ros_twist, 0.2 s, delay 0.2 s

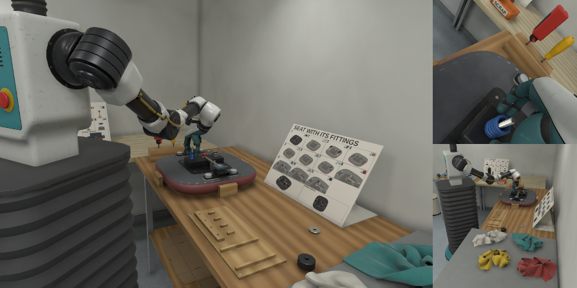R 627 -37 107, 0 0 -100, 39 92 0, 36, tips 15 21 124, 24 73 125, 6 72 125, -10 40 59, -22 40 54. Base. Camera -411 -654 473, 87 42 -26, 44 -90 2

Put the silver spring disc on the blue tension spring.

twist: {linear: {x: -0.001, y: 0.001, z: 0.053}, angular: {x: 0.00, y: 0.00, z: 0.00}}
gripper: {position: 0.038}
thumb: {thumb_x: 0.000, thumb_y: 0.000, thumb_z: 0.000}
index: {index_x: 0.000, index_y: 0.000, index_z: 0.000}
middle: {middle_x: 0.000, middle_y: 0.000, middle_z: 0.000}
ring: {ring_x: 0.001, ring_y: -0.001, ring_z: 0.007}
little: {little_x: 0.000, little_y: 0.000, little_z: 0.000}
cmd_vel: {linear: {x: 0.000, y: 0.000}, angular: {z: 0.00}}
